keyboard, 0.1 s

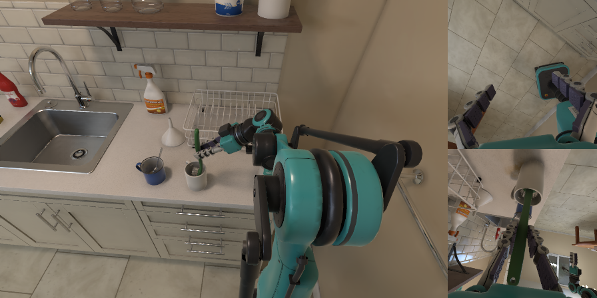R -76 569 549, -77 61 18, -23 1 -97, 22. L -668 567 146, 0 100 0, 76 0 64, 116. Camera 763, 0 71 70, 100 0 0

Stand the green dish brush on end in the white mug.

R> d2 f7 j1 x22
